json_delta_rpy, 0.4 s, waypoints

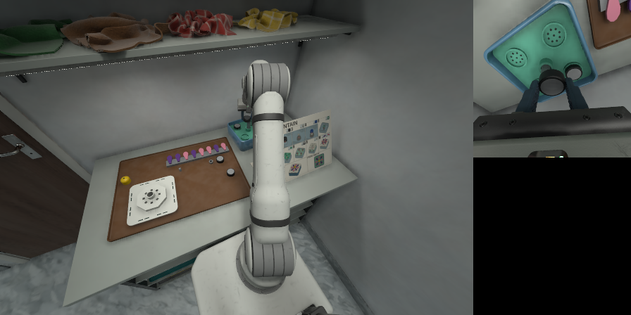R 694 -264 177, 24 -10 -97, 39 92 0, 41. Base. Camera -4 117 706, 61 -28 -74, -41 -91 0

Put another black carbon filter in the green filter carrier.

{"arm": {"position": {"x": -28.2, "y": -76.8, "z": -32.1}, "rotation": {"roll": -0.3, "pitch": 0.0, "yaw": -14.1}, "grip": 0.36}, "base": {"forward": -0.1, "left": 0.0, "turn_left": 0.0}}
